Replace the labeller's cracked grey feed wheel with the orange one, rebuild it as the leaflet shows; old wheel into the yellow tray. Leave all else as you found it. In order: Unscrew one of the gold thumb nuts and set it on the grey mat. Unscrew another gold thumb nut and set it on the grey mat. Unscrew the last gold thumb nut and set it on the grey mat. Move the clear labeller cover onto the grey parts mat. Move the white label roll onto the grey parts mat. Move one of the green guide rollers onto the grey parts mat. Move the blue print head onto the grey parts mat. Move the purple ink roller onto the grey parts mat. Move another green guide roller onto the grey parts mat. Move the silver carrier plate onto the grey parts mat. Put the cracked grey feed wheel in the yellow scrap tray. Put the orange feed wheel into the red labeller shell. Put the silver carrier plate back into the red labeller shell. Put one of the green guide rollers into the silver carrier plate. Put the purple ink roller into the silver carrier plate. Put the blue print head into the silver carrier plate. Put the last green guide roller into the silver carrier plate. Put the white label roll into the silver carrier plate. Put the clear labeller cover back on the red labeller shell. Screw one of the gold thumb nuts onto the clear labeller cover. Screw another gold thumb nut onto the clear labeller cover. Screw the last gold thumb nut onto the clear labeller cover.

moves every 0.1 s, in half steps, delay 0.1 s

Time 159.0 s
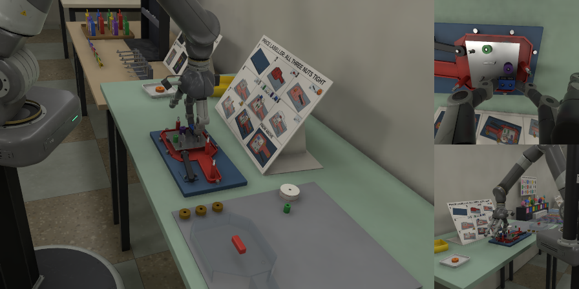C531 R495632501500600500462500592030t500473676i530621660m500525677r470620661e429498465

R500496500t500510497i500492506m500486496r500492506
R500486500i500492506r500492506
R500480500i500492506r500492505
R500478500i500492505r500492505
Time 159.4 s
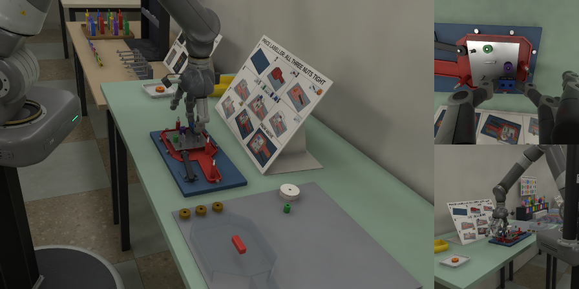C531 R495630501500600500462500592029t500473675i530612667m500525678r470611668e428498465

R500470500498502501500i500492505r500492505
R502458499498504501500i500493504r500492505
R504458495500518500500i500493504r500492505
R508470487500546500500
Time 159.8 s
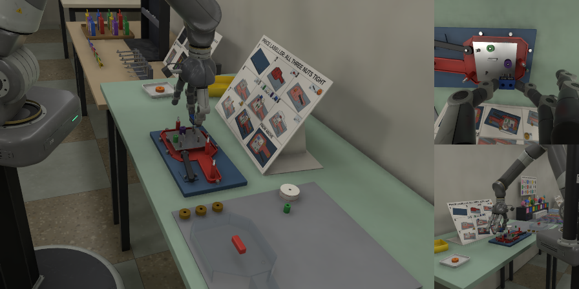C531 R496621501501600500468500595029t500473675i530604672m500525678r470602673e423496465

R511482481501572502500i500495503r500496502
R514490481500592500500
R515494478500602500500
R516498477500604500500r500498500
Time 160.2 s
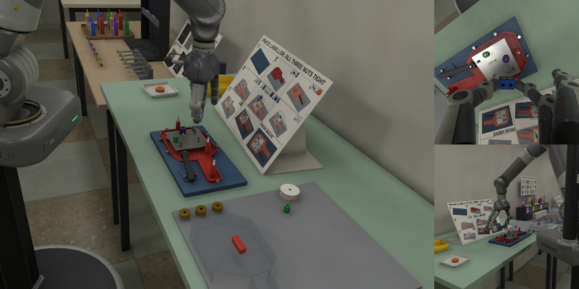C531 R498619497500600500534500594029t500473675i530599675m500525678r470598675e422495465

R519500474500604500500
R522500469500606500500r500498501
R526500464500608500500
R531500456500608500500
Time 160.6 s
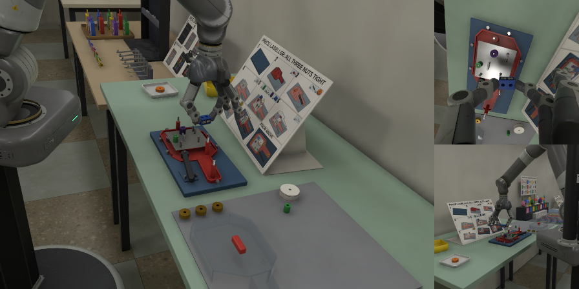C531 R504619490500600500593500538029t500473675i530599675m500525678r470596676e424496466

R533500455500608500500
R533500455500610500500
R533500455500610500500e513508513
R533500455499606498500
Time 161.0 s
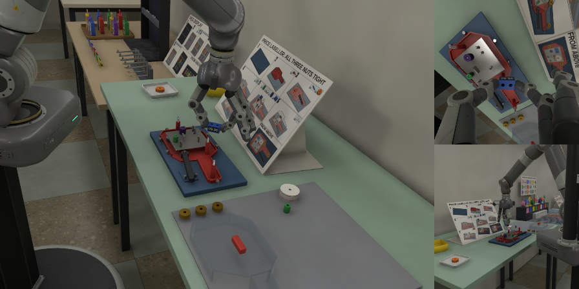C531 R511619479500600500589501455029t500473675i530599675m500525678r470595676e428498468

R533500455499592498500
R533498452500566500500
R540500440500538500500
R557500419499514498500
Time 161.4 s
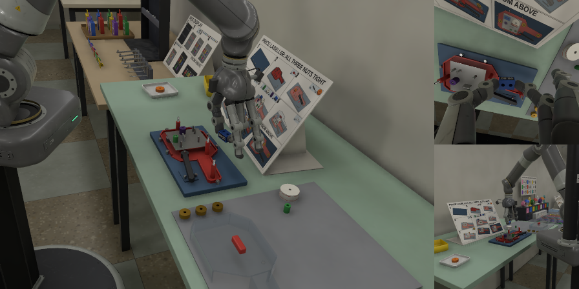C531 R519619468500600500554500416029t500473675i530599675m500525678r470595676e433501468

R568500403
R572500398
R567502406
R557506419
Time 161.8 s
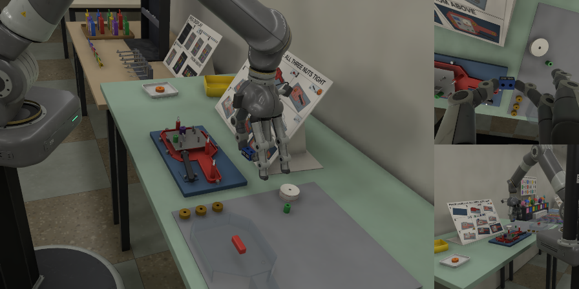C531 R534619446500600500553500415029t500473675i530599675m500525678r470595676e446508462

R543518438
R527540461
R514560481
R506574494
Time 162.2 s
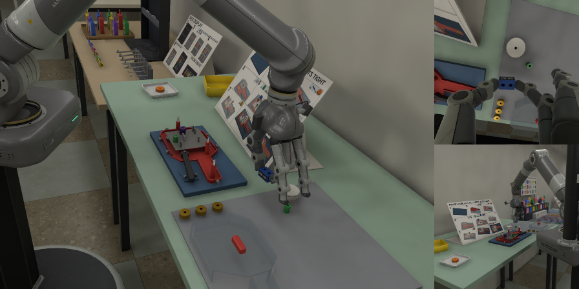C531 R541627436499600500553500415029t500473675i530599675m500525678r470595676e454516458

R500572500
R498554501
R498532501
R498512501
